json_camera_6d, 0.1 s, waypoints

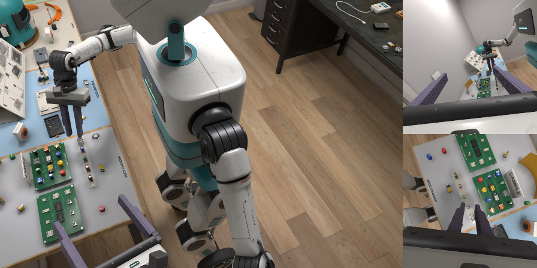R -440 -5 1165, -5 85 52, -100 -8 4, 27. L -221 165 685, -65 -56 52, 73 -26 63, 128. Base. Camera 1814, 2 -62 -78
{"right": {"position": [-0.440, -0.005, 1.165], "rotation": [-0.081, 0.518, -0.851, -0.996, -0.083, 0.044], "gripper": 0.027}, "left": {"position": [-0.221, 0.165, 0.685], "rotation": [0.217, -0.787, -0.578, 0.731, -0.261, 0.630], "gripper": 0.128}, "base": [0.000, 0.000, 0.000]}

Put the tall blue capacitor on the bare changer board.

{"right": {"position": [-0.440, 0.013, 1.189], "rotation": [-0.080, 0.513, -0.855, -0.996, -0.083, 0.043], "gripper": 0.027}, "left": {"position": [-0.221, 0.165, 0.685], "rotation": [0.217, -0.787, -0.578, 0.730, -0.262, 0.631], "gripper": 0.128}, "base": [0.000, 0.000, 0.000]}
